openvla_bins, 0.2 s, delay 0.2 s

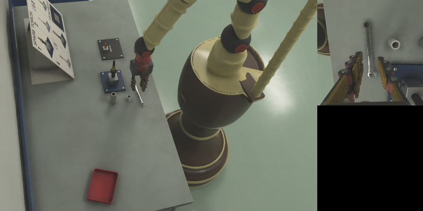R -94 -89 1687, -14 52 84, -94 20 -28, 30. Base. Camera 1432, 14 -53 -84

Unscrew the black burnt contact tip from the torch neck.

123 116 113 118 165 188 42 128 128 128
